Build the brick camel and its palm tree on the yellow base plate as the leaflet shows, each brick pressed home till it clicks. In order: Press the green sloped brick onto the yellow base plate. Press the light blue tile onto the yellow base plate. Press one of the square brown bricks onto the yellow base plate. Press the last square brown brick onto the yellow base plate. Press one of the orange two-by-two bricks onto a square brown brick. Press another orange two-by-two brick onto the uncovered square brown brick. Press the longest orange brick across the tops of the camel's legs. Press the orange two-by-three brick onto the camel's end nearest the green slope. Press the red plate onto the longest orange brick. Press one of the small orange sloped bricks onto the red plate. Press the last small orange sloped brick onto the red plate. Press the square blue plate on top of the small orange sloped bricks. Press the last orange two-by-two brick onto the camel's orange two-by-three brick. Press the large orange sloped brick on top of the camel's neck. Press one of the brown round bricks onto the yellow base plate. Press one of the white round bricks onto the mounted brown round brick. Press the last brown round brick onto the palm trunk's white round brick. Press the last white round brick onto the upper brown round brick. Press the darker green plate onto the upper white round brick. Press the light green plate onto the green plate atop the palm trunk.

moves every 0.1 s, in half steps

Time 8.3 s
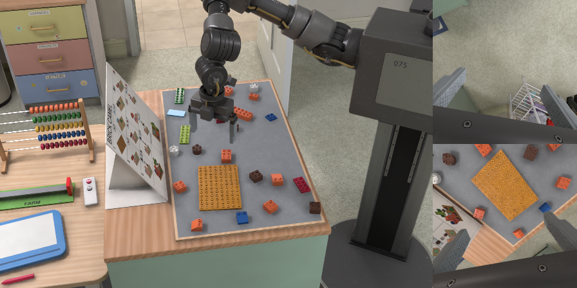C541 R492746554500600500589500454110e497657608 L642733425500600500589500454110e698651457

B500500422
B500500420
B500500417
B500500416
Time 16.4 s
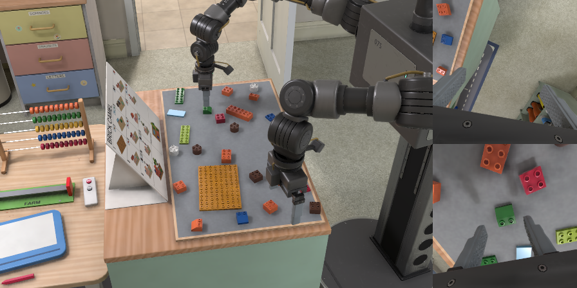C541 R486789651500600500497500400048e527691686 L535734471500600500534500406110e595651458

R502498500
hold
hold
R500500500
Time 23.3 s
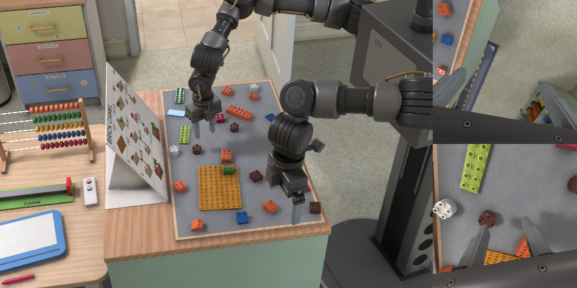C541 R483787603500600500582500558048e515688648 L535734471500600500534500406110e595651458

R432502619500444500500e507520562
R431502617500444500500e507516548
R434504619500444502500e506518535
R435506616500446502500e505526528
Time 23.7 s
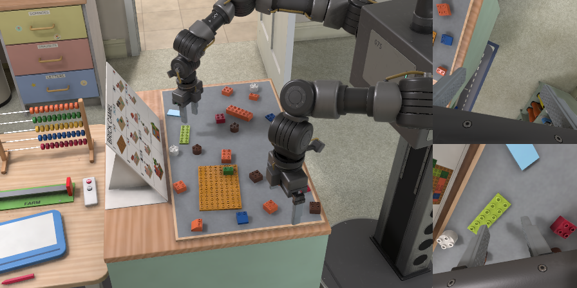C541 R469787627500600500555500584048e516692658 L535734471500600500534500406110e595651458

R439510607500450502500e501528512
R446514593500456502500e497532497
R461518567502466501500e493534487
R473518543502476501500e496532484
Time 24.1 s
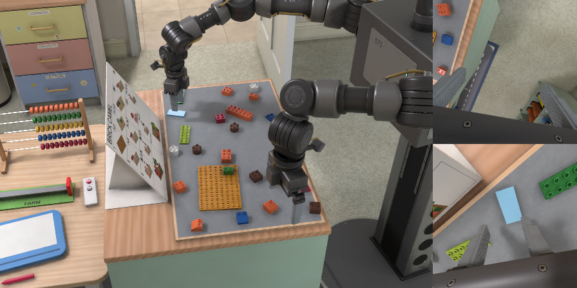C541 R459790645500600500528500596048e516698659 L535733471500600500534500406110e595651457

R488512519
R496502507500496500500
hold
hold
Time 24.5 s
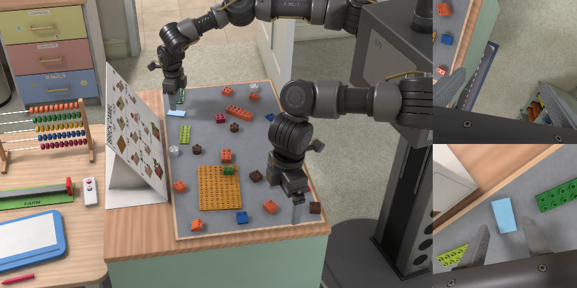C541 R457791648500600500523500597048e515700657 L535733471500600500534500406110e595651458

hold
R500518498
R500536500500498500500
R502546500
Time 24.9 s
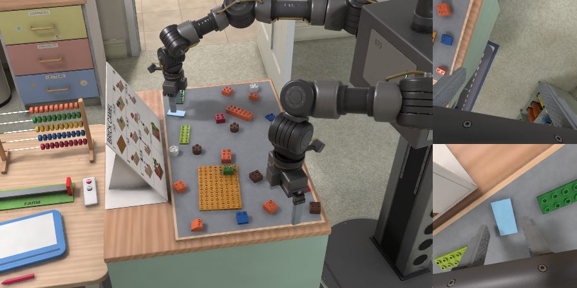C541 R457794648500600500522500597048e515703656 L535734471500600500534500406110e595651458

R500540500
R500528498
R500514500500500502460
R502504500500500500460
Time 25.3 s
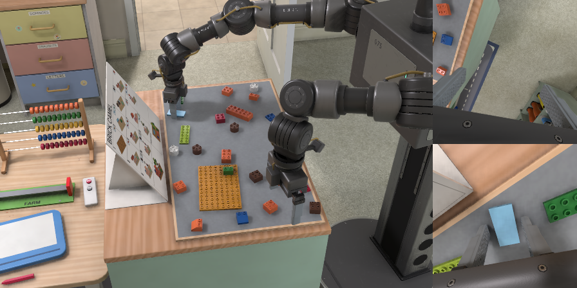C541 R457800648500600500522500598047e515707654 L535734471500600500534500406110e595651458

R500500502500500500460
R500500500500500500467
R500496500
R502480493500502500500
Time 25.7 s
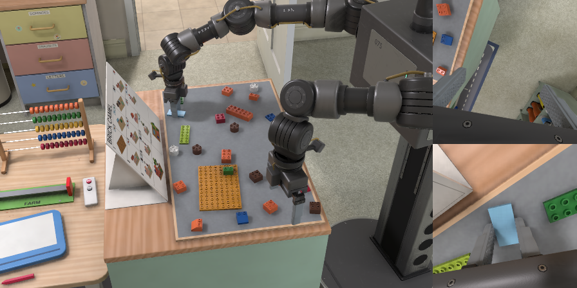C541 R457800648500600500522500598031e515707655 L535734471500600500534500406110e595651458

R506464482500508500500
R516462445500520500500
R529468407500534500500
R537480380500542500500
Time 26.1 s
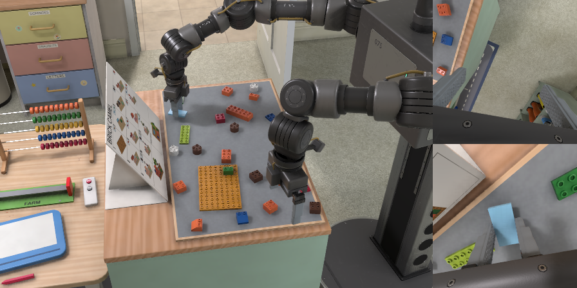C541 R460794638500600500534500594031e515702656 L535733471500600500534500406110e595651458

R537484370500546500500
R538490367500546498500
R539492369500548498500e490494432
R541494369500548500500e495494427
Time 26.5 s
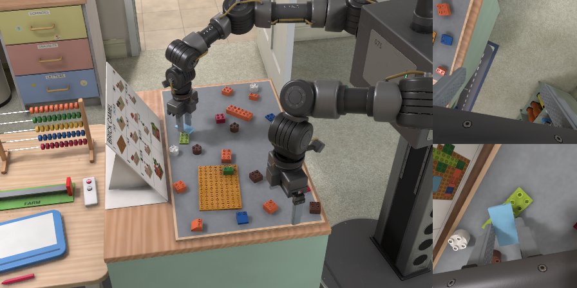C541 R468792612500600500562500579031e514702646 L535734471500600500534500406110e595651458

R539494371500548500500e495490419
R539496369500548500500e501496409
R539498369500546500500e505500402
R538500367500546500500e514502394
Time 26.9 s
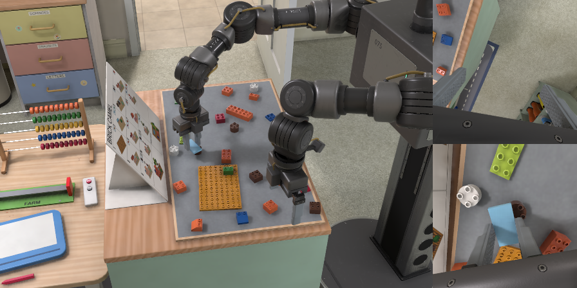C541 R475791587500600501583500555031e514701629 L535734471500600500534500406110e595651458

R538502367498548500500e518508393
R541504369498548500500e525512389
R540504373500546500500e538514382
R536508382500542500500e546516382
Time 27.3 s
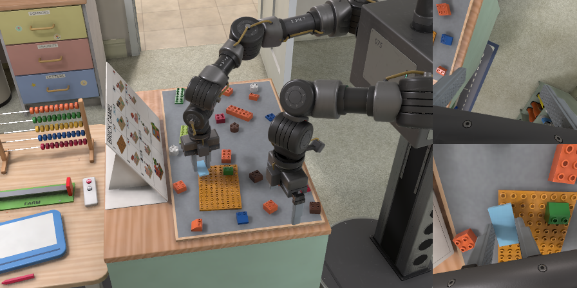C541 R483791561500600500597500526031e519702606 L535734471500600500534500406110e595651458

R529512398500538500500
R522512427500526500500
R514512456500516500500
R506510480500508502500
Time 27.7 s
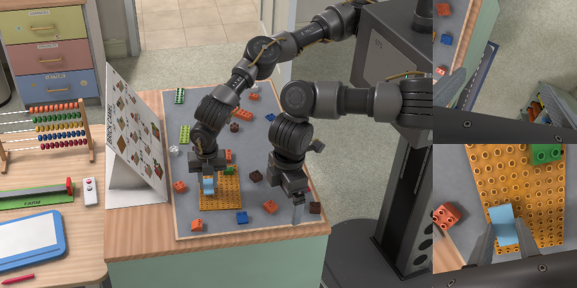C541 R488794545501600501600499507031e528707588 L535734470500600500534500406110e595651458

R502506489
R499502496498502500500
hold
hold
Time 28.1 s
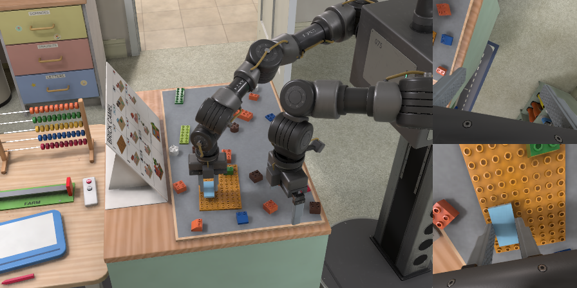C541 R488795544500600500600500504031e529708587 L535734471500600500534500406110e595651458

hold
hold
R502510500
R502518500
R502522500
